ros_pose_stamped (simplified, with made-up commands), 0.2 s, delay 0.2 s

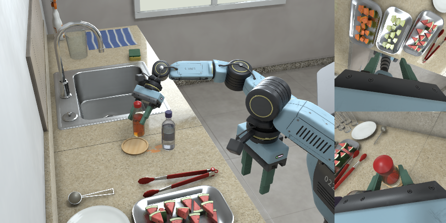R 561 -515 1071, 60 49 -64, 64 -77 0, 44. L 413 73 1270, 0 2 -100, 15 -99 -2, 56. Camera 772 580 1841, -24 -80 -55, -96 29 0
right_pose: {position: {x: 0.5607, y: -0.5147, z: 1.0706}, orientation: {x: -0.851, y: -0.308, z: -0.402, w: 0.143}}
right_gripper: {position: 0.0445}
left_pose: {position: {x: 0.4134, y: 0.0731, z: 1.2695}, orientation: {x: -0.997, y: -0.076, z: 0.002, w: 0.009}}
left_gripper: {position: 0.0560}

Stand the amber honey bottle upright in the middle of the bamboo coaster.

right_pose: {position: {x: 0.5674, y: -0.5053, z: 1.0564}, orientation: {x: -0.852, y: -0.309, z: -0.399, w: 0.139}}
right_gripper: {position: 0.0347}
left_pose: {position: {x: 0.4131, y: 0.0735, z: 1.2696}, orientation: {x: -0.997, y: -0.076, z: 0.001, w: 0.009}}
